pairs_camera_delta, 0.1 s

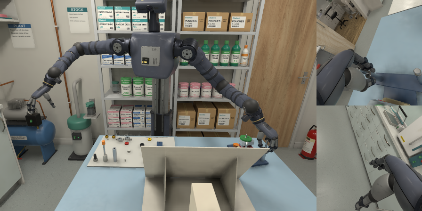R -680 19 1108, -1 93 36, -70 25 -67, 96, tips 15 -12 123, 21 106 124, 4 106 125, -13 107 122, -28 104 102. L 522 215 923, 1 93 36, -70 -25 67, 11, tips 14 -33 125, 24 -58 126, 5 -60 125, -10 -43 56, -22 -42 51. Base. Camera 615, 1 -93 -37

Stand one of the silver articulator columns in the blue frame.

R: position x=+0 y=+0 z=+0 thumb thumb_x=+0 thumb_y=+0 thumb_z=+0 | L: position x=-1 y=-4 z=-1 grip=+4 thumb thumb_x=+0 thumb_y=+3 thumb_z=+0 index index_x=+0 index_y=-2 index_z=+0 middle middle_x=+0 middle_y=-3 middle_z=+0 ring ring_x=+0 ring_y=+1 ring_z=+0 little little_x=+0 little_y=+0 little_z=+0 | base forward=+0 left=+0 turn_left=+0.0
